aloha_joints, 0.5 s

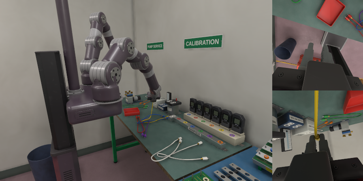R joints -32 50 53 41 -67 -29 -138, 518 215 136, 32 73 -60, -91 41 0, 12. L joints 42 23 -12 135 1 33 -36, 294 396 306, 1 0 -100, 10 -99 0, 23. Torso joints 818. Base. Camera -95 -831 533, 40 88 -25, 90 -42 -5
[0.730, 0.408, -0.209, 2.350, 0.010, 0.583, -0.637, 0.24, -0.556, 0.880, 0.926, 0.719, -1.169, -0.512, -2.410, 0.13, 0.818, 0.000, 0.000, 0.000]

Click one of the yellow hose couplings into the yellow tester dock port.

[0.730, 0.408, -0.209, 2.350, 0.010, 0.583, -0.637, 0.24, -0.573, 0.540, 1.003, 0.885, -1.063, -0.354, -2.342, 0.00, 0.818, 0.000, 0.000, 0.000]
